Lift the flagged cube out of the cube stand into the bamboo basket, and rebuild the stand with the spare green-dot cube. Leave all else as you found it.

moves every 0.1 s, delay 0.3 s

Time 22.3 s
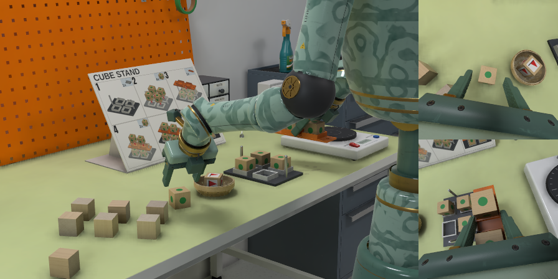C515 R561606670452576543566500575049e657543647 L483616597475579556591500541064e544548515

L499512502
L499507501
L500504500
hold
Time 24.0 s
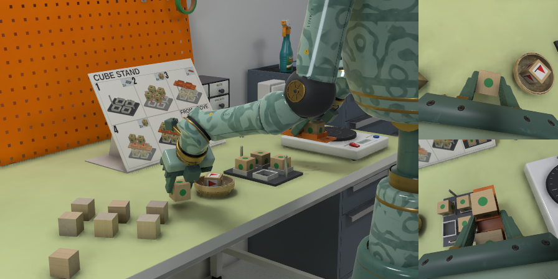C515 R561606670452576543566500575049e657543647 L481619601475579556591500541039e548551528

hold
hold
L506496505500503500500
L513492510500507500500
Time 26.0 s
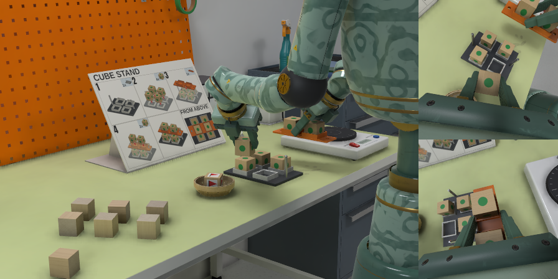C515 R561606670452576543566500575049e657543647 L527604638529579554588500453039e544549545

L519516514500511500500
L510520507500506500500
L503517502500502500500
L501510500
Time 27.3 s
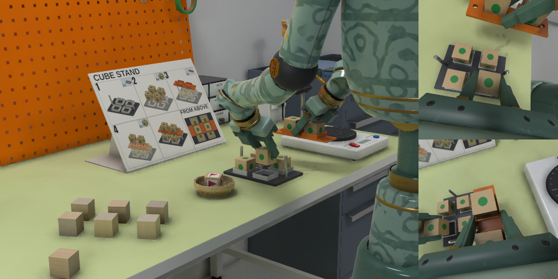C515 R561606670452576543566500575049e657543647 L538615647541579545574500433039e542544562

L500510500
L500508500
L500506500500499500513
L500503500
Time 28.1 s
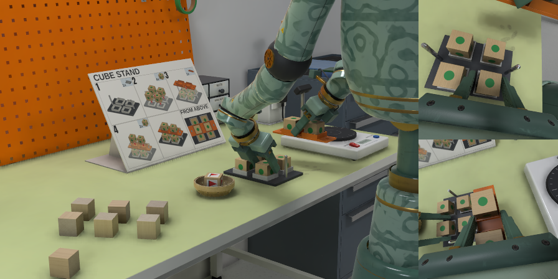C515 R561606671452576543566500575049e657543647 L538624648541579545574500433052e541541567

hold
R493499497 L499491499
R485499493 L498482497
R473499488 L494472493
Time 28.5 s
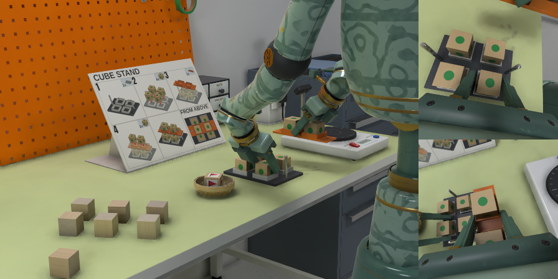C515 R561606671452576543566500575049e657543647 L538624648541579545574500433052e541540568

R466499485 L490466488
R460499484e460502490 L484463480
R460499483e459500490 L479463472500501499540e489508465
R463499484 L475465466500501499540
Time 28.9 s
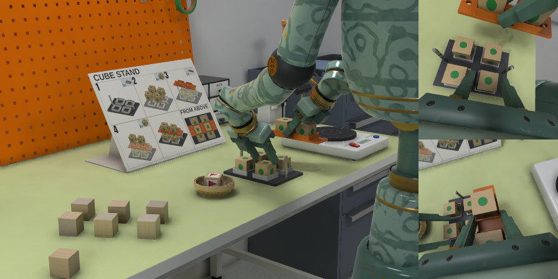C515 R551606667452576543566500575049e648545644 L536613645541579546574500433052e542545559

R468500486 L475469465500501499540
R478503490 L480475471500500500525
R488507495 L485482479
R496508498 L491489487
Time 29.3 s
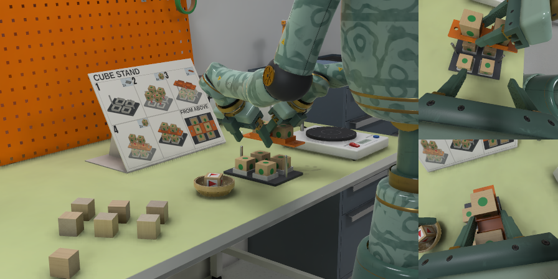C515 R536606660452576543566500575049e632544639 L526599633541579546574500433094e537548544

R499505499 L495494493500501499500
R501502499 L498497497
hold
R501500500
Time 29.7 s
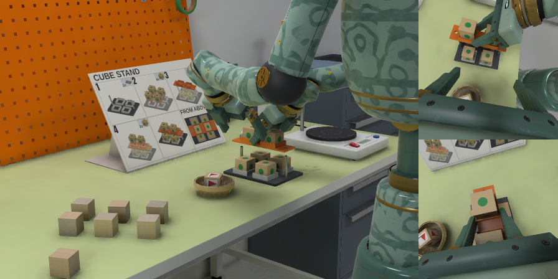C515 R532609659452576543566500575049e628544637 L522594626541579546574501433110e535548538

hold
hold
R500503499
R500507499500501500500
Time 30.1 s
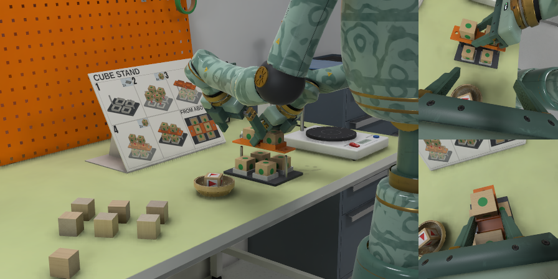C515 R533609659452576543566500575049e628544636 L521594626541579545574500433110e534547538

R501509499
R501510500
R501510500
R500510499
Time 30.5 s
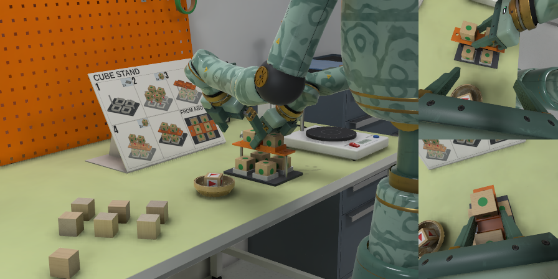C515 R532611659452576543567500575049e627544636 L521594626541579545574500433110e534547538

R500508499
R500507500500500500517
R500504500
hold
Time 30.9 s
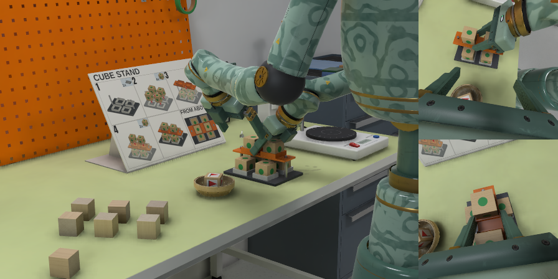C515 R533616659452576543566500575049e625544633 L521594626541579545574500433110e534547538

hold
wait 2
R501492499
R502483498e509500509
R505473496
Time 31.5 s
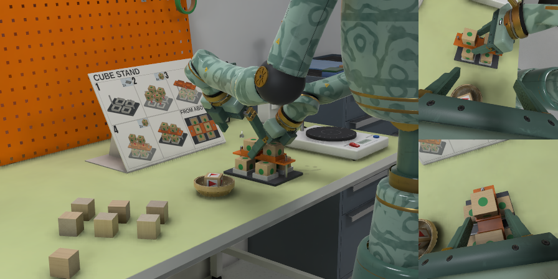C515 R532617659452576543566500575066e624544633 L521594626541579545574500433110e534547538

R508466493
R513460488
R517456485500500500540e523501513
R521456482500500499540e522500513
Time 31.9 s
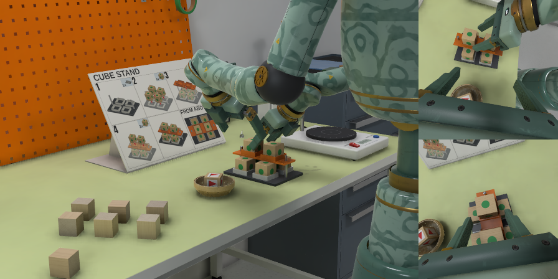C515 R534607657452576543566500575066e630545637 L521594626541579545574500433110e534547538

R522459481500500499532e519499511
R519467483e514499507
R514477487e508499505
R508486493
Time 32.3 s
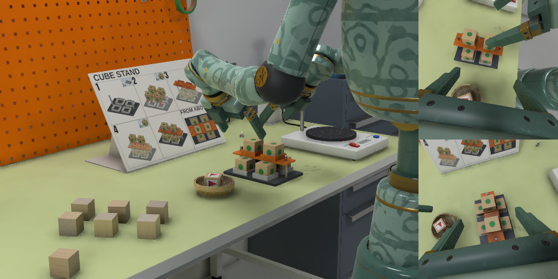C515 R541591651452577543566500575106e638545641 L521594626541579545574500433110e534547538

R504492496
hold
hold
hold
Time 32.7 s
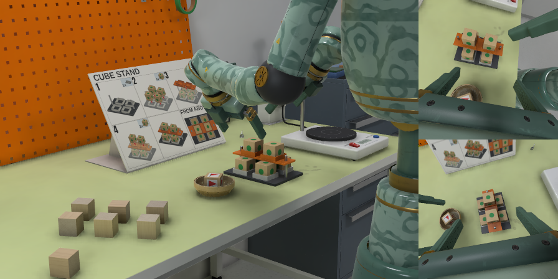C515 R546582646452577543567500575110e642545643 L521594626541579545574500433110e534547538

hold
hold
hold
hold
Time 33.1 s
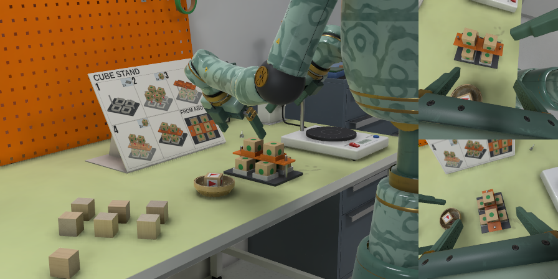C515 R546582646452577543567500575110e642545643 L521594626541579545574500433110e534547538

hold
hold
hold
hold
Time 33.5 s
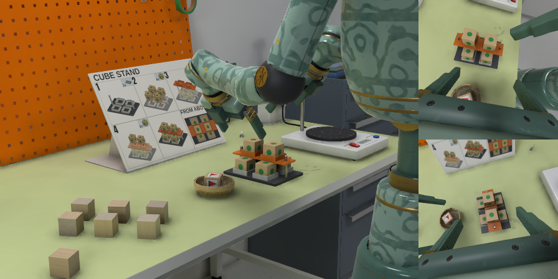C515 R546582646452577543567500575110e642545643 L521594626541579545574500433110e534547538

done
